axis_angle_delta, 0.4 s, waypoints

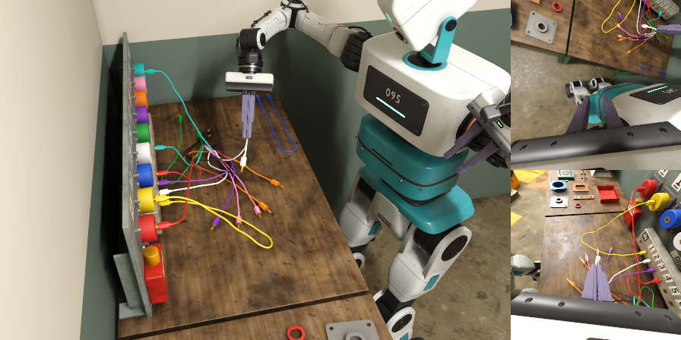R 410 -248 197, 35 51 -78, 82 -57 -1, 0. L 164 221 339, 3 -41 -91, 4 -91 41, 28. Base. Camera 896 660 953, -37 -66 -65, -87 49 0

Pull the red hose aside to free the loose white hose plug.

right position: -2.4 3.7 -3.4; rotation: 0.05 -0.02 1.00 25.5; gripper: 0.0
left position: 0.0 0.0 0.0; gripper: 2.9
